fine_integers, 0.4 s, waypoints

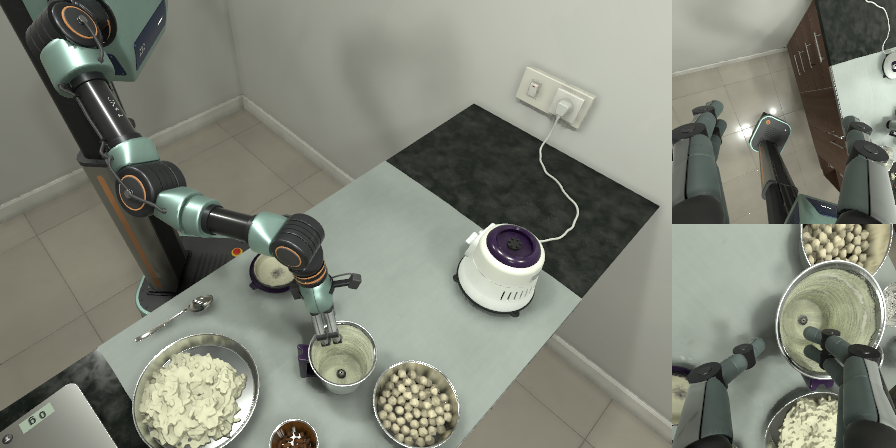R 592 -601 135, 25 -13 -96, 10 -98 16, 43, tips 0 -30 145, 12 29 147, -12 30 147. L 300 328 536, 40 -6 -91, 40 -88 23, 126, tips 0 75 145, 12 -74 147, -12 -74 147. Camera 606 -1009 940, -2 64 -77, 100 5 2
59171,-60106,13497,29633,1860,3617,4254,0,-3006,14520,1152,2916,14657,-1151,2999,14671,29961,32763,53562,28521,6811,5741,12610,0,7515,14544,1152,-7409,14653,-1151,-7409,14653

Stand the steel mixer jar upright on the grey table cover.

56663,-58757,19953,29697,1864,3536,4250,0,-3024,14504,1151,2871,14672,-1151,2927,14669,29931,32795,53562,28513,6810,5760,12610,0,7516,14543,1152,-7410,14652,-1151,-7410,14652
